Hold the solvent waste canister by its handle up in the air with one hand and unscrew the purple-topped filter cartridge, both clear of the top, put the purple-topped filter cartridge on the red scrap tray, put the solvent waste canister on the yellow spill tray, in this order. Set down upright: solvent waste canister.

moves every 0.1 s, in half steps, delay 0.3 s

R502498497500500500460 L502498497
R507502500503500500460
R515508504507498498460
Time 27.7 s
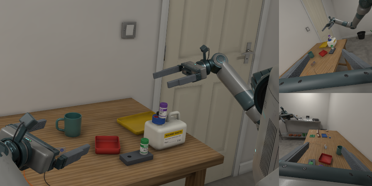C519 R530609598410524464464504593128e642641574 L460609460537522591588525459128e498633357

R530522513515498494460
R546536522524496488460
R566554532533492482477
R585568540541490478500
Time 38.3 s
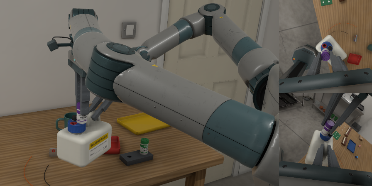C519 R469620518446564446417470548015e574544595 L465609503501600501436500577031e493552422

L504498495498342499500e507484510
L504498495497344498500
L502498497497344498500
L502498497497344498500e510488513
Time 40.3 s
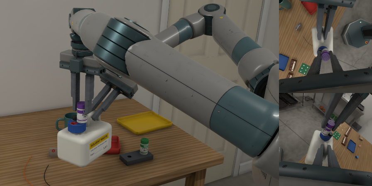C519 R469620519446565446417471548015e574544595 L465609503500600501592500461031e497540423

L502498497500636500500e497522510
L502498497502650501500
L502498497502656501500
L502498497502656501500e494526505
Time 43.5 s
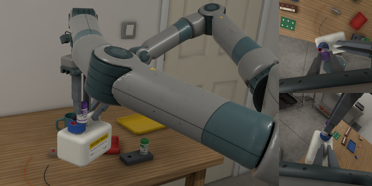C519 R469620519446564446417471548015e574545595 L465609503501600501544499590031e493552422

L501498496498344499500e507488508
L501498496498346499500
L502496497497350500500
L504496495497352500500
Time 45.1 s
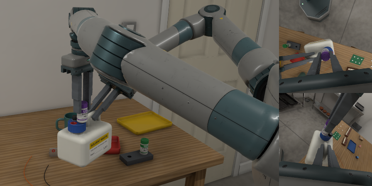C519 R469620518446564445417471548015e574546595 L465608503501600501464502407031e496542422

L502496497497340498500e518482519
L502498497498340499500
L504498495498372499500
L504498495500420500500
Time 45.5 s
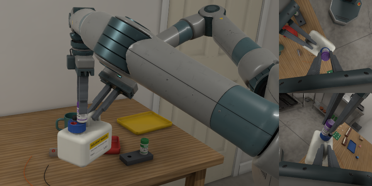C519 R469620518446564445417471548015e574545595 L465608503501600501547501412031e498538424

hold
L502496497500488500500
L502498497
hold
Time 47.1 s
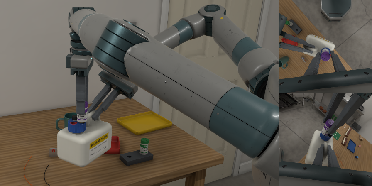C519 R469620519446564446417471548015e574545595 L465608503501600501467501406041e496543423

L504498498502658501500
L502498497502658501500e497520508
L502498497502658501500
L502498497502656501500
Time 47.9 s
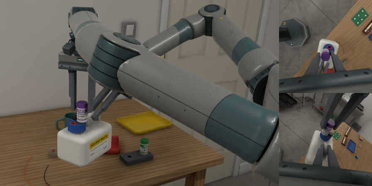C519 R469620519446564446417471548015e574545595 L465608503501600501407501536041e494549423

L502498497502658504500
L502498497500656503500
L502498497500656503500e501514508
L504498498502642501500
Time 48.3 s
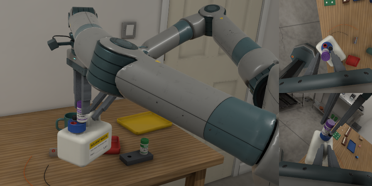C519 R469620519446564446417471548015e574545595 L465608503501600501466499594041e493551422

L502498497502602501500
L502498497502556501460
hold
hold
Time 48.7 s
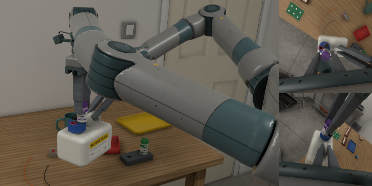C519 R469620519446564446417471548015e574545595 L465608503501600501551499586041e493552423

hold
L502496497500486500500e506492509
L502496497500442500500
L502496497498398499500e510482507
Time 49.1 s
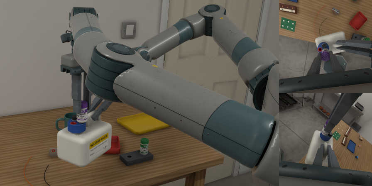C519 R469620519446564446417471548015e574545595 L465608503500600501559499581031e493553422

L502496497498364499500
L502496497498350499500
L502498497498344499500e508488509
L502498497498342499500
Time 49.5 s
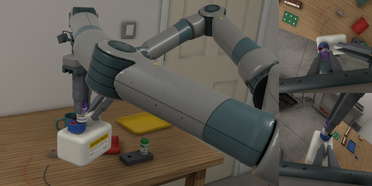C519 R469620519446564446417471548015e574545595 L465608503501600501531499595031e493550423

L502496497498342499500
L504496495498342499500e508486506
L504496495498344499500
L504496495498344499500e510482507
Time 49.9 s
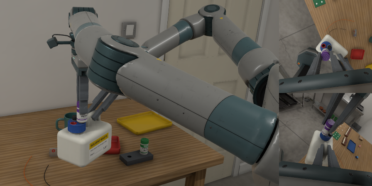C519 R469620519446564445417471548015e574545595 L465608503501600501449500586031e494548423

L501496496497344500500
L502498497497342500500e513482512
L502498497498342499500
R503496500503500500500 L502498497498342499500e512482511
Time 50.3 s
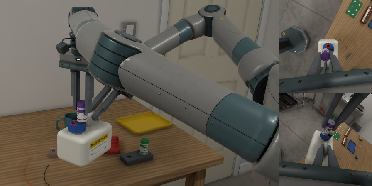C519 R469620518446564445417471548015e574546595 L465608503501600502402501519031e495545422

L504496495498342499500
R502496497 L502496494497342498500
L502496494497342498500e515482516
L502498497497342498500
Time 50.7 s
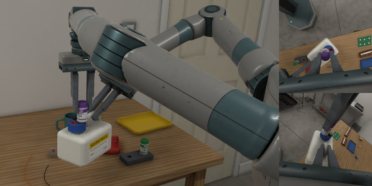C519 R469620519446564445417471548015e574545595 L465608503501600502422502438031e496542422

L502498497496342499500
L502496497496340499500e520480520
L502496497497338498500
L504496495498336499500e518478519
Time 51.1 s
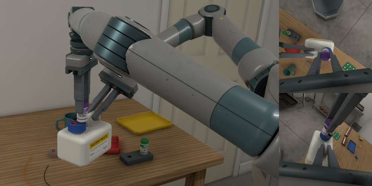C519 R469620519446564445417471548015e574545595 L465608503501600502496502400031e498538423

L504498495498354499500
L502498497497400500500
hold
L502498497498480499500
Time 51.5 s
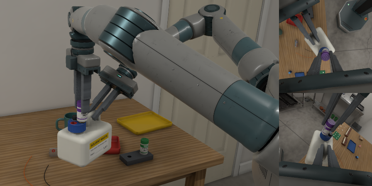C519 R469620519446564446417471548015e574545595 L465608503501600502574500433031e500534424

hold
L504498495500498500500
hold
hold
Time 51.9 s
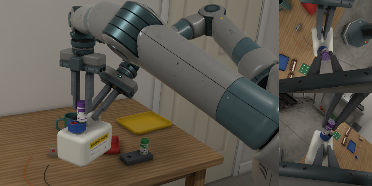C519 R469620519446564446417471548015e574545595 L465608503501600501592500460031e501533425

hold
hold
L502498497
hold
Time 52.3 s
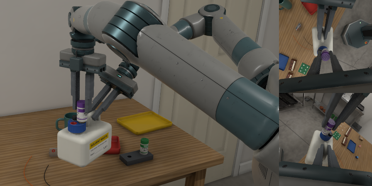C519 R469620519446564446417471548015e574545595 L465608503501600501592500461031e501533425

L505496494
hold
hold
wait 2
L504496495500550500510e497512508
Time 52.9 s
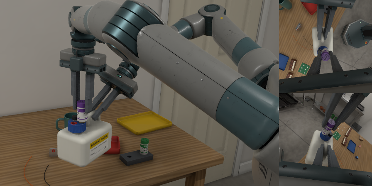C519 R469620518446564446417471547015e574545595 L465608503500600502592500461031e501533424

L504496495500600500500
L502498497500642500500e490528503
L502498497500658503500
L502498497500660503500
L502498497500660503500e486532502
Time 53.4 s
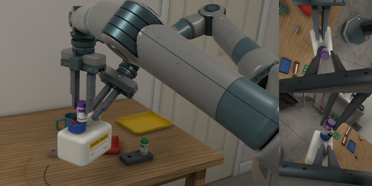C519 R469620519446565446417471548015e574544595 L465607503501600501570500428041e500534424

L502498497502658501500
L502498497502658501500
L502498497502658501500e490530507
L502498497500658503500
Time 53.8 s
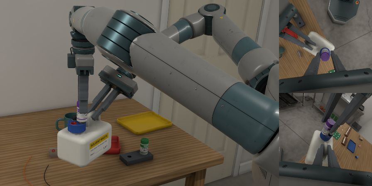C519 R469620519446565446417471548015e574544595 L465607503500600501490501401041e498538423

L502498497500656503500
L504498498500656503500e495524506
L502498497502656501500
L502498497502658501500e496520505
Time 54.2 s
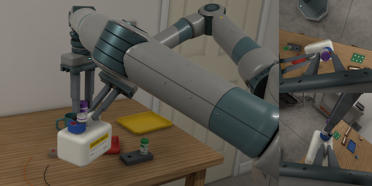C519 R469620519446565446417471548015e574544595 L465607503501600501425501434041e496542422

L502498497502658501500
L502498497502658501500
L502498497500656503500e497522508
L502498497502656501500
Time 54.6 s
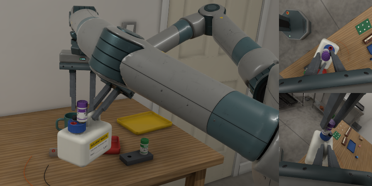C519 R469620519446565446417471548015e574544595 L465607503501600501403501524041e495545422

L502498497500656503500e501514506
L504498498502658501500
L502498497502658501500
L502498497502658501500e500514507
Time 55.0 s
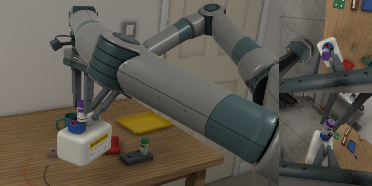C519 R469620519446565446417471548015e574544595 L465607503501600501445500583041e494548422

L502498497503646502500
L502498497502604501500
L502498497502558501460
L502498497
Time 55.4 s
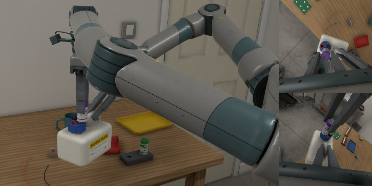C519 R469620519446565446417471548015e574544595 L465608503501600500537499593041e493550422

R502498497499500502500
L502498497500502500500
L502498497500490500500
L502496497500448500500e507490508
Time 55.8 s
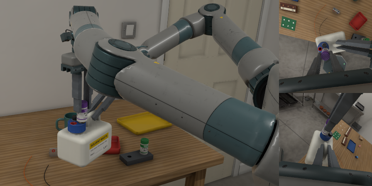C519 R469620519446565446417471548015e574544595 L465608503501600501559499581031e493551422

L502496497500402500500
L502496497500366500500e508482506
L504496495498350499500
L504496495498344499500e509482504
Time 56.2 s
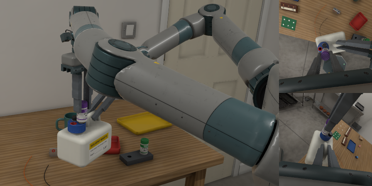C519 R469620519446564446417470548015e574545595 L465608503501600501548499588031e493550422

R504496498 L502496494498344499500
L501496496498344499500
L501496496498344499500e510484510
L502496494497342500500
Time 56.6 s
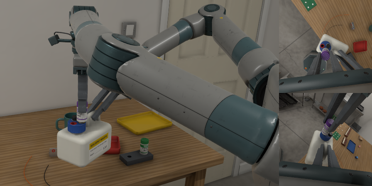C519 R469620518446564446417470548015e574545595 L465607503501600501461499592031e494547422

L502496494496342499500
L502496494496342499500e513482512
L502498494497342498500
L502498494497342498500e515478514
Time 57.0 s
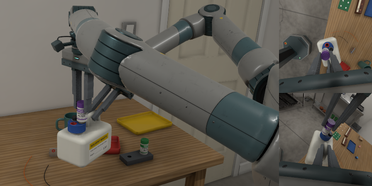C519 R469620518446564446417470547015e574545595 L465607503501600502409500541031e495544422

L502498494497342498500
L504496495496342499500
L504496495496344499500e516484515
L504498495496342499500
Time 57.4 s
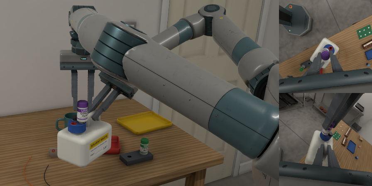C519 R469620518446564445417470547015e574545595 L465607503501600502409502458031e497540422

L504498495497340498500e520478517
L504498495497338498500
L504496495497336498500
L504494495496336499500e523478522
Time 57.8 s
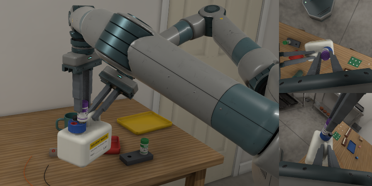C519 R469620518446564445417470547015e574546596 L465607503501600502472502404031e499537423

L505492496496334499500
L504492495497354498500e526478525
L504492495498398499500e517488518
hold
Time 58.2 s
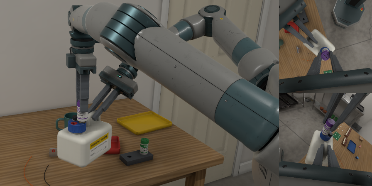C519 R469620518446564445417471548015e574545595 L465607503501600501557501418031e502532425

L502496497
hold
hold
L504492498
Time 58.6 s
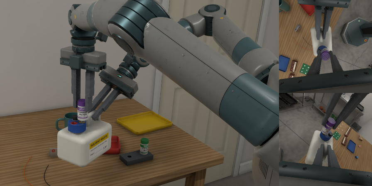C519 R469620519446564446417470548015e574545595 L465606503501600501592499460031e504530426

L502486497e496512502
L502474497e494514501
L501466496
L502462497
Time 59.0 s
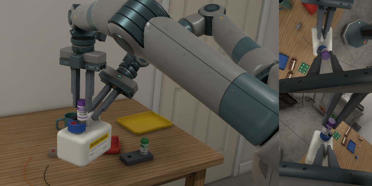C519 R469620519446564446417470548015e574545595 L465606503501600501592499461031e504530426

R503496502 L502462497
R510496513 L502468497
R517496528 L504476498e501508506
R526496552500502500500 L504482498e498512503
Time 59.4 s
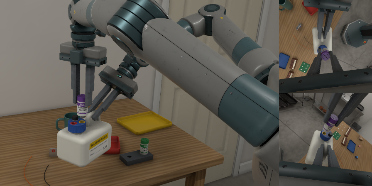C519 R469620519446564446417470548015e574545595 L465601503501600501592499461031e504530426

R535496576500504500500 L504486498502500501500e492514504
R546494602500508500500 L504494508504498501500
R555492621500512500500 L508506523510496500500
R560490634500514500500 L513524550518494499500
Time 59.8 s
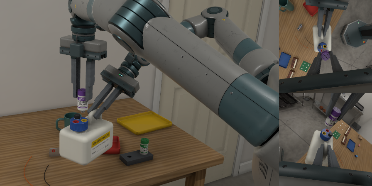C519 R471620524446564446417470548015e581550599 L465598503501600501592500461031e504530426

R564490642501516498500 L516540572528492499500
R564488645501518498500 L520552594536488499500
R563486647501518498500 L522560608541486498500e483546510
R563480647500518500500e583630492 L523560617544484498500e485550514
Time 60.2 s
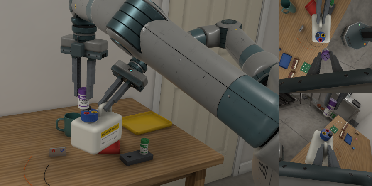C519 R479619543442564450421470553015e601565604 L466599508501600506593502463031e502532426

R565476648498518499500e567612487 L525558621548486496500e484552515
R565472648500518500500 L525554624549484494500
R565468648500518500500 L527550625550484493500
R563464647500516500500 L529544629553484492500
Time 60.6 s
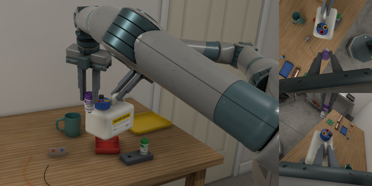C519 R489617567439565455426471560015e616586603 L469609525501596527595507471031e500539427

R563462647500516500500 L531540630554484491500
R563462647500516500500 L532534631557484490500e493580527
R565462648500518500500 L532528628561484488500e496580529
R565460648500518500500 L532520624562486487500
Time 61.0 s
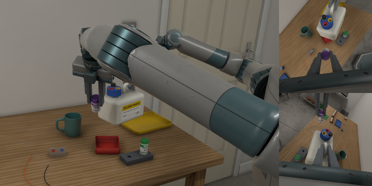C519 R499612590435565461431471567015e622597601 L472617545501586551598510481031e497549429

R566460646502518501500 L533514617562486487500
R563460644502518501500e495474506 L531506605558488486500
R561462643502516501500 L528502590552488487500
R559464639500516503500 L523498567541492488500
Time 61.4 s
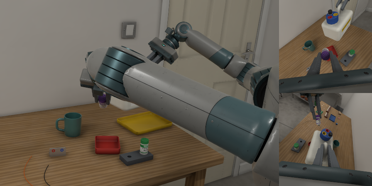C519 R510606617431565467438472573015e623599601 L478622568501563578600507493031e497562433

R556466629500514503500 L515498544530494493500
R549472611502512501500 L508496523518496496500
R541476593502510501500 L506496509
R530482567
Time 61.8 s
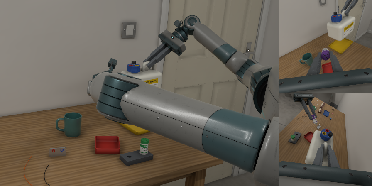C519 R518602636429564472444471578015e621595602 L481623580500544590600502499031e497576437

R521488546500506500500
R512490524
R507492510
hold
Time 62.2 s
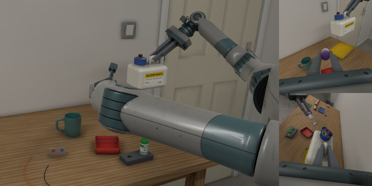C519 R524600652427564475448471580015e618589603 L481623582500539592600500500031e498578437

hold
hold
R504496495502500501500
hold
